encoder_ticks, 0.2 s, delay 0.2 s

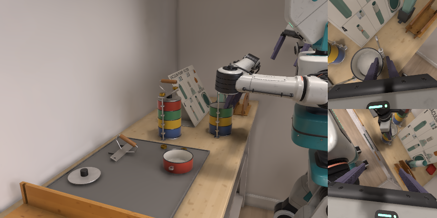R joints 127 76 -46 132 -35 115 26, 198 -265 1198, 34 20 -92, 78 -61 15, 128. L joints 94 11 -85 110 -109 81 62, 420 -95 987, 36 -30 -88, -63 -78 0, 28. Torso joints 346. Base. Camera 179 1194 1376, 40 -87 -30, -91 -41 -2
3493,2918,1519,3553,1648,3356,2341,128,3113,2171,1084,3303,807,2965,2754,28,346,0,0,2048

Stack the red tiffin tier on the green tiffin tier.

3493,2917,1519,3552,1648,3356,2341,128,3199,2167,1160,3259,919,3018,2713,28,345,0,0,2048
